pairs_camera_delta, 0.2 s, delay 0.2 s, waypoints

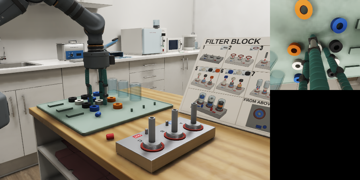R -147 43 928, 3 97 22, -15 22 -96, 50. Base. Camera 267, -2 -98 -22

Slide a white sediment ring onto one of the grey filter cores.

position x=+0 y=-1 z=+0 rotation rx=-0.1 ry=-0.1 rz=+0.2 grip=-21 | base forward=+0 left=+1 turn_left=+0.0
